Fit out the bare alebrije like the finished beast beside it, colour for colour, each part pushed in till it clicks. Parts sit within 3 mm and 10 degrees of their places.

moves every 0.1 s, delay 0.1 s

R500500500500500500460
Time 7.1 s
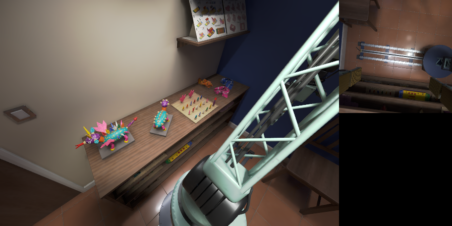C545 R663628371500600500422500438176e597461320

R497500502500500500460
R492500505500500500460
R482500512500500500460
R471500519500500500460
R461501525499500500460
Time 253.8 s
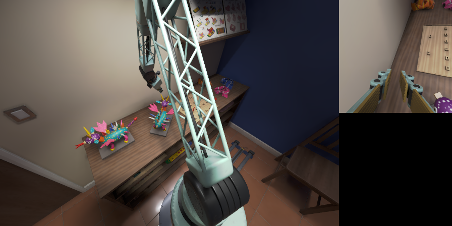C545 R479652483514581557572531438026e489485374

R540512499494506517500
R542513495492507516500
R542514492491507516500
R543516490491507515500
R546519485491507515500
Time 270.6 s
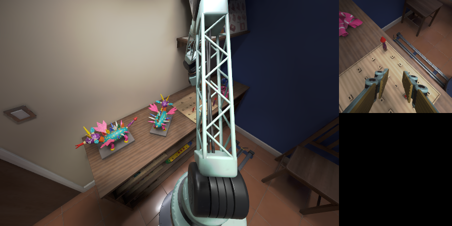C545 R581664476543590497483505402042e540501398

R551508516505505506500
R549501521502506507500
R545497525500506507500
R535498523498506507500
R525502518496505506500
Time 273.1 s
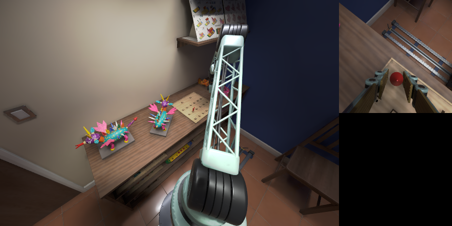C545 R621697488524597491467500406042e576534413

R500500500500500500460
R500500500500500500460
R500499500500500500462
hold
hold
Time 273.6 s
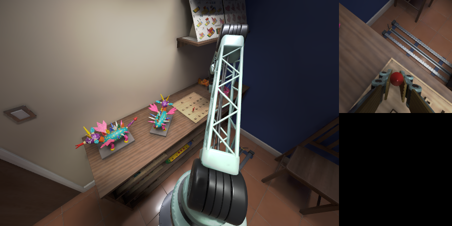C545 R621697488524597491467500406021e576534413

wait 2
R500496500
R500490500
R497484500501500501500
R492481500502501502500
R479479501504502504500
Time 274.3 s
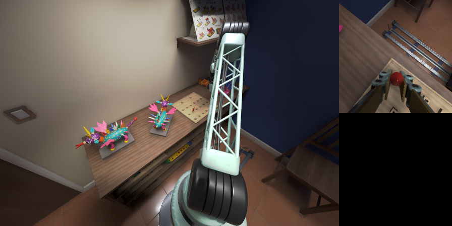C545 R621693488524597492467501406020e575531411

R466478501505502506500
R454481500506502507500
R448483501506502508500
R445485501506502509500
R445487501506502509500
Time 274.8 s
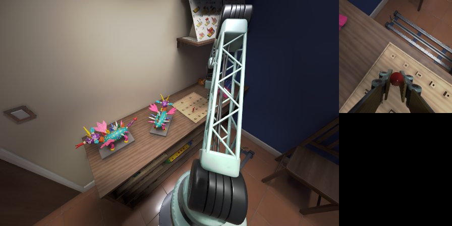C545 R602683488516599502463508407020e568517405

R444489500505501509500
R444489500505501509500
R444489500505501509500
R444490500505501508500
R443491500505501508500
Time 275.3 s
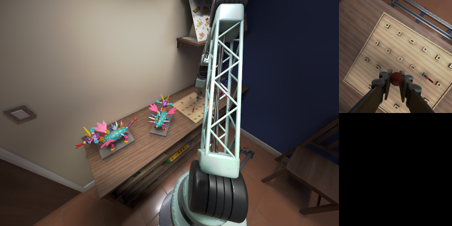C545 R573676488504599512459513410020e556505400

R443491500505501507500
R444490499505500506500
R444490499505500506500
R444490499505500505500
R444490498505499504500
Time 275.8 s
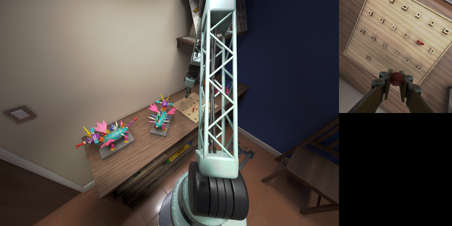C545 R543671488495597522456518412020e542497395

R443490498505498503500
R444489497505498503500
R444490498506498503500
R445489497506498502500
R445487496506498502500
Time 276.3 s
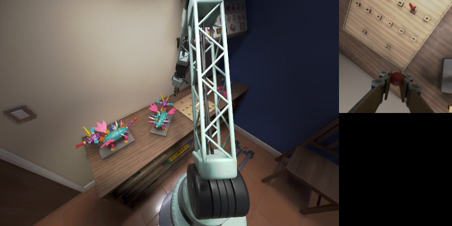C545 R514666487491594532457525413020e526491390

R445487495505498502500
R445487494505498502500
R445485492505498501500
R445484489506497501500
R447485485506497501500
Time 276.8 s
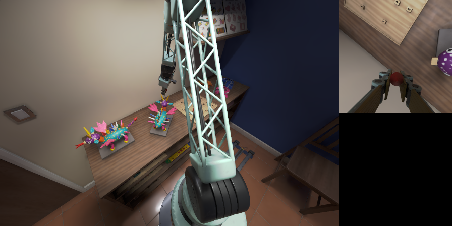C545 R485659484488590541459533415020e509486382

R450485478507496500500
R452485471507495499500
R457488463507495499500
R463491459507496499500
R468492454506496498500
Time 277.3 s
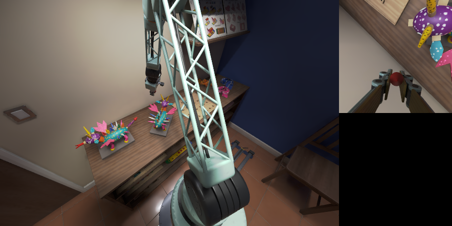C545 R460653470486584552466545418020e494480370

R472494452506497497500
R478497449505499496500
R483499447505500495500
R489501446505502493500
R495503445505504492500
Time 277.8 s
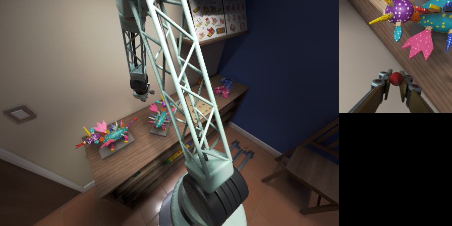C545 R446649444488578562472557423020e480474355

R501506445504505490500
R506508445504506488500
R512510446504506487500
R516511448505507486500
R519512449505507485500
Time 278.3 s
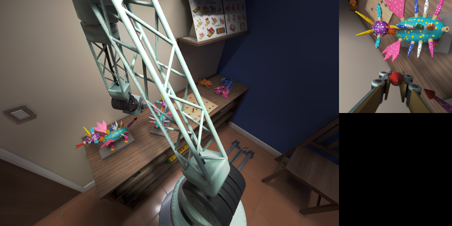C545 R447652414505572570477569431020e459475340

R521516450505507483500
R524520454505508482500
R525524459505508482500
R525527468504507482500
R525527476504505483500
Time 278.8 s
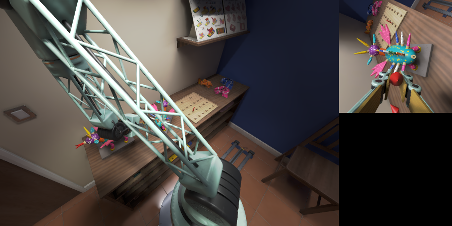C545 R459660389530559575491580441020e429492328

R524526484504504485500
R522525489504502487500
R517521496503500489500
R511514502502500493500
R505507504
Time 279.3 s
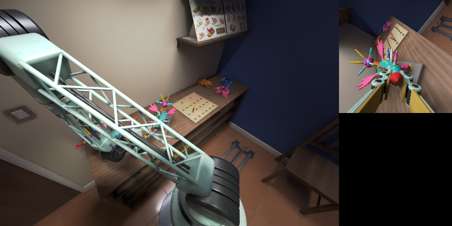C545 R470672381546543578511584447020e404522327

R502503502
hold
hold
hold
R500501501
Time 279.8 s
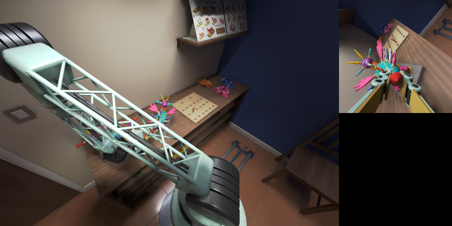C545 R472674382548541578512584448020e403525329

R500501503
R500501503
R501501503
R501502502
R501502503500499500500
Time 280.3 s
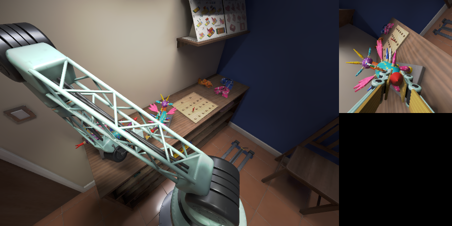C545 R472674383548541578512584448020e403526331

hold
hold
hold
R500501502
R501502504
R501503505
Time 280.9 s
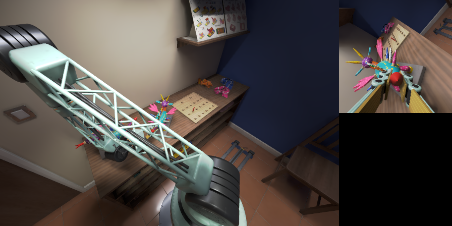C545 R472675384547541578513584448020e403526332

R501503505
R501502503
hold
hold
R500500500
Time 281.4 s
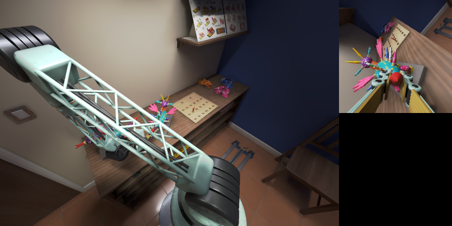C545 R472676386547541578513584448020e403527334

R499499498
hold
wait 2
R500500500
hold
hold
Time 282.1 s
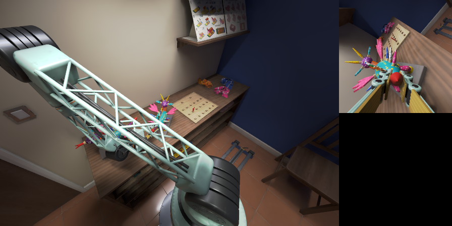C545 R472676385547541578513584448020e403527333

hold
R500500500
hold
hold
hold
R500500500500500500515
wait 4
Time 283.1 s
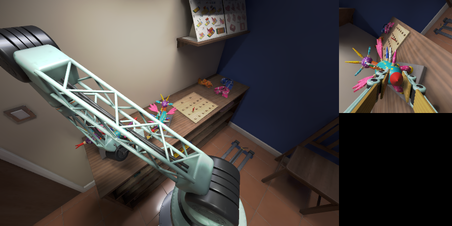C545 R472676385547541578513585448036e403527333

hold
R497497494
R492493486
R485487476
R481484469
R479482465
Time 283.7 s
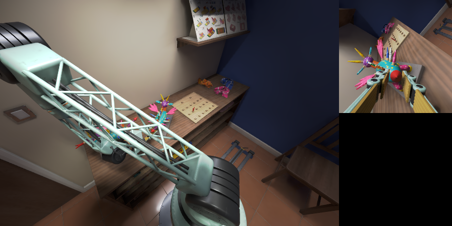C545 R469673380547541578513585448036e402524325

R479483467
R482486477498501500500
R485490489497500502490
R483492507494498505500
R480493522491495507500
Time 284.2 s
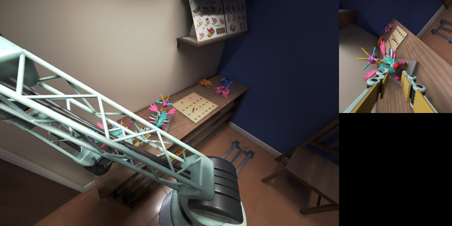C545 R459665366546543578512584447036e403512305

R482492537489493508500
R484492545488491509500
R488491547489490509500
R491491546491490509500
R492491545492490510500
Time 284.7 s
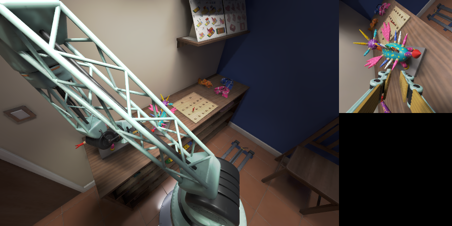C545 R450661384531562572509574433026e427491322

R493491545493489510500
R495491543493489510500
R493492544493489509500
R491492546493490509500
R490493549492490510500
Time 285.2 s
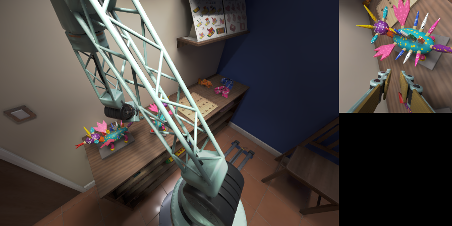C545 R447657408509575566510565424026e455477339

R490495552490490509500
R492496556489491508500
R495497558489493508500
R502498557489494507500
R509501557489494506500
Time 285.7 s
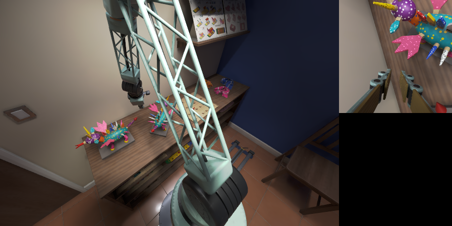C545 R442655435490586550513551415026e477474354

R515503554490494506500
R520505548491495505500
R521503545492495505500
R525507542492494505500
R532513541492494505500
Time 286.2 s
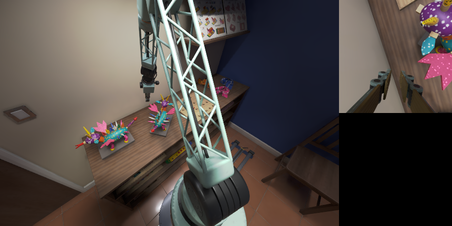C545 R451659460479593531518535408026e493482373

R539516537492494506500
R543516531492494506500
R548517524493495505500
R550516518494495504500
R553516512494495504500
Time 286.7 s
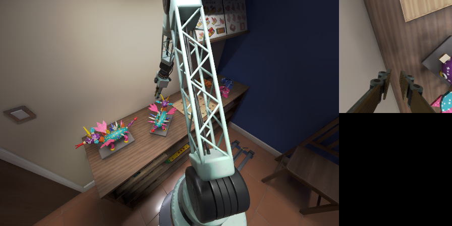C545 R472667478468594512526521406026e512496393

R554515508494496503500
R555514504495496503500
R554513502496496503500
R555512500496496503500
R555511499496496503500
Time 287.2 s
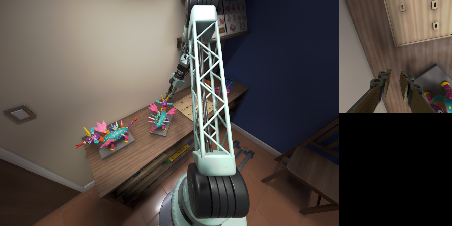C545 R500674482461592499533513407026e533508404

R556508499496496503500
R555508499496496504500
R555506499495494505500
R556505499494493505500
R556503499493493506500
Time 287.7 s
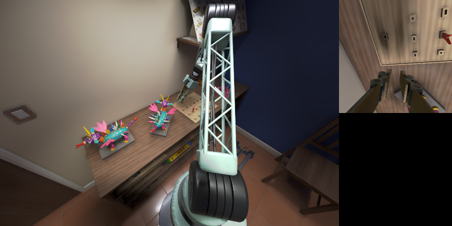C545 R530678481454588489540509409026e556519409

R556503498493492507500
R556504497492491507500
R553506495491490508500
R547510492490490509500
R539514488490490510500
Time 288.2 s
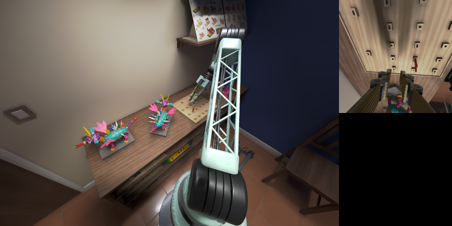C545 R560680480447579470553504415026e578541415

R525516487490491509500
R513516487492492508500
R502513490494495505500
R497509493497497503500
R496505497
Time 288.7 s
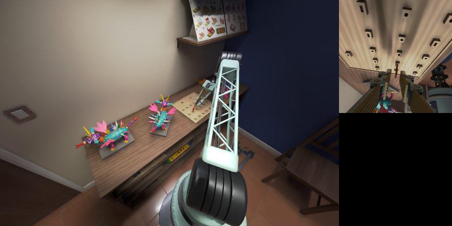C545 R572687473442565452564501423026e588568421

R498502499
hold
hold
R497503498
R495506495
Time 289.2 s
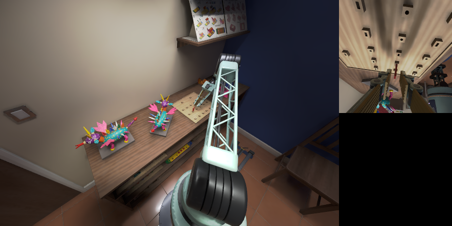C545 R571688473442564451565501424026e587569421

R490511492
R487514489
R486515488
R488513490
R491510493500500499500
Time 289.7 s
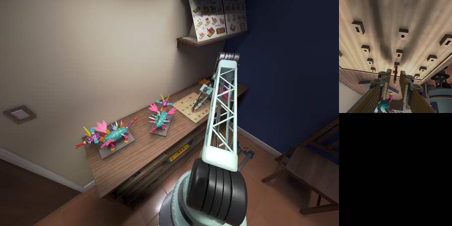C545 R566695468441564451565501424026e585568422

R494506496
R498502498
R500501499500500500500
R500500500
R500500500500500500474
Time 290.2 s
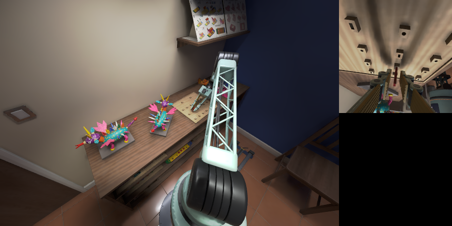C545 R564697466442564450565500424026e584567422

hold
R500500500
hold
hold
hold
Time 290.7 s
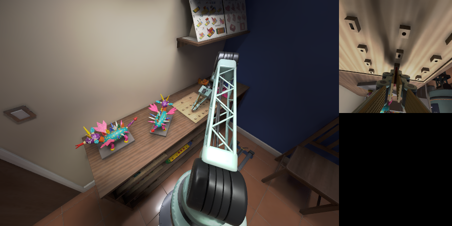C545 R564697466442564450565500424005e584567422

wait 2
R500495500
R500490500
R500486500499501500500
R498485500497502499500
R493485500493504499500
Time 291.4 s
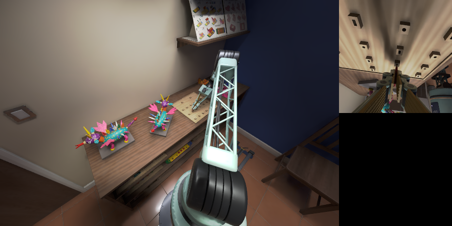C545 R564694466442564451564500424005e584564421

R487487500489506498500
R482489500486508498500
R478490500484509498500
R475490499483510498500
R473490500483511498500
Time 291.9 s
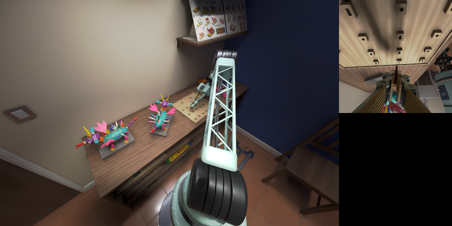C545 R556687466439558446554481418005e581565423

R473490500483510498500
R473490501483510498500
R472490502483510498500
R473490502483510498500
R473491502483510498500
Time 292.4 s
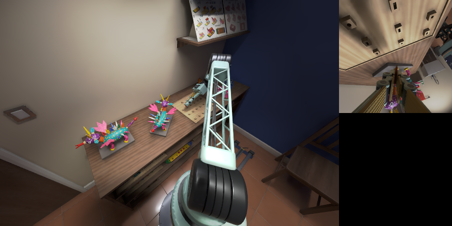C545 R542681466432545442537453420005e575570425

R474491502483510498500
R474491503483509498500
R474491504483509498500
R474491505483509498500
R474491505483509498500
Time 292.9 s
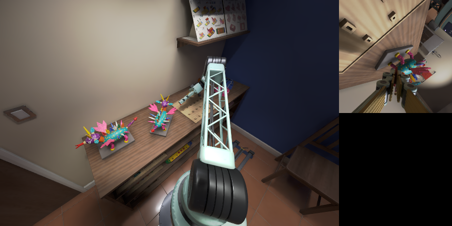C545 R528676468425531442521429433005e571575427

R475491505483509498500
R475491505483509498500
R475491506483509498500
R475492506483508498500
R476492506482508498500
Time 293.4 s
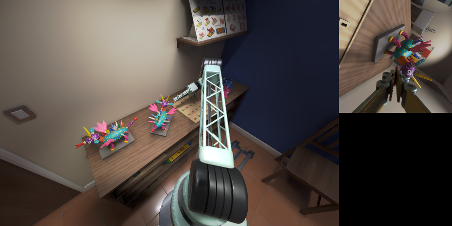C545 R514671471417518446508410457005e566578429

R477492506482508498500
R479492505483508499500
R480493503483508499500
R484495501485507499500
R489497499488505500500
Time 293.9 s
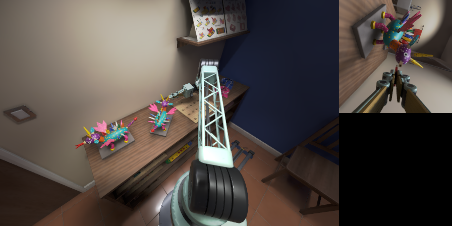C545 R502667473411505454501401487005e562579430

R493498497493503500500
R496499495496501500500
hold
R500500499
hold
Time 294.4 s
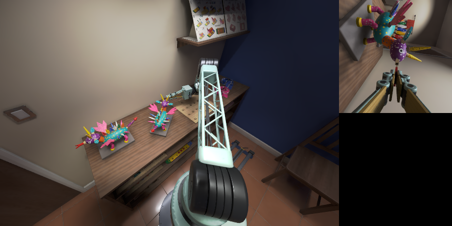C545 R498666472409500459500400500005e562578430

hold
R500500498
R500500497
R499500497
R499500497
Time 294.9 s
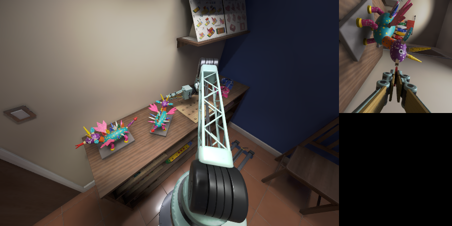C545 R498666471409500458500400500005e562578430

R499500497
R500500497
R500500498
hold
hold
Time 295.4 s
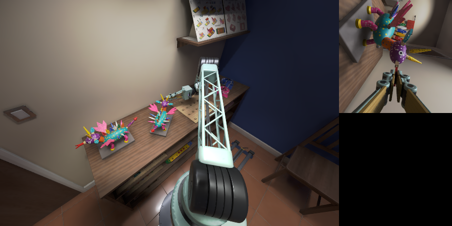C545 R498666470409500458500400500005e561576430

R499500498
R499500496
R499500494
R499500495
R499500496
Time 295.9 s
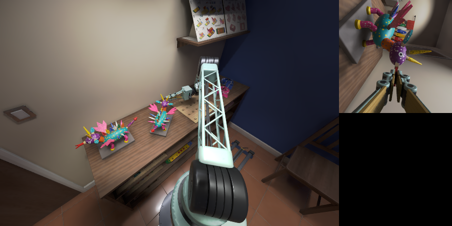C545 R498666468409500459500400500005e561575429

hold
hold
R499500500
R500500502
hold
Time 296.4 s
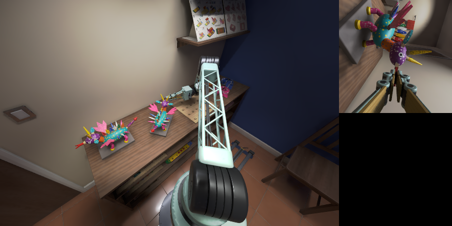C545 R498666468409500458500400500005e561575429

R500500502
hold
hold
R500500500
hold
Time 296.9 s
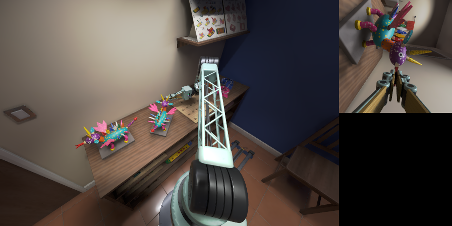C545 R498666468409500458500400500005e561576430

hold
hold
R500500500500499500510
R500500500500500500500
hold
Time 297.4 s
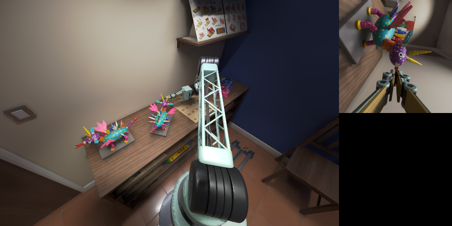C545 R498666468409500457500400500005e561576429

hold
R502500502
R506500504
R512500507
R518500509
